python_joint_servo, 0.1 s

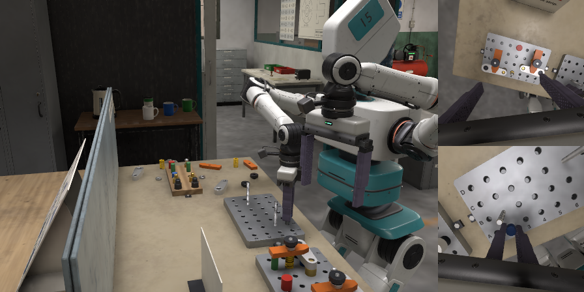R joints 110 -1 -107 89 -69 74 -48, 392 72 907, 0 0 -100, -75 -66 0, 21. L joints 134 44 -118 69 -63 105 -150, 499 360 1127, 0 0 -100, 17 -99 0, 128. Torso joints 316. Base. Camera 1066 963 1476, -42 -86 -30, -90 44 0
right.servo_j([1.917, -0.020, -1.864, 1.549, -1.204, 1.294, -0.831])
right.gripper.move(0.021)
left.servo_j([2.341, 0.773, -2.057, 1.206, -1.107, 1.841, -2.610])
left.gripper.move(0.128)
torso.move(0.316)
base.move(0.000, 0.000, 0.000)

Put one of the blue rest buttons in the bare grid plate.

right.servo_j([1.898, -0.024, -1.880, 1.553, -1.222, 1.274, -0.823])
right.gripper.move(0.001)
